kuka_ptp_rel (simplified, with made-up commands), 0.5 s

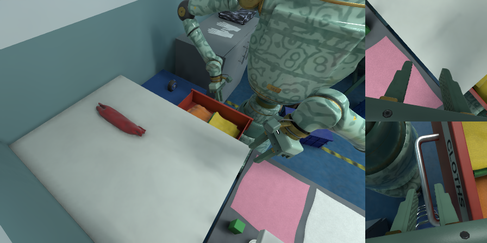R joints 26 72 -97 127 14 -32 4, 160 -219 718, 13 45 -88, 99 4 16, 25. L joints 57 22 -52 104 85 -114 44, 516 57 944, 29 -26 -92, -78 -62 -8, 40. Torso joints 330. Base. Camera 854 4 1405, -50 -34 -79, -61 79 4

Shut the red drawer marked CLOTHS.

R: PTP_REL {A1 -1.35, A2 -7.05, A3 1.05, A4 -4.06, A5 1.31, A6 -8.22, A7 3.58}
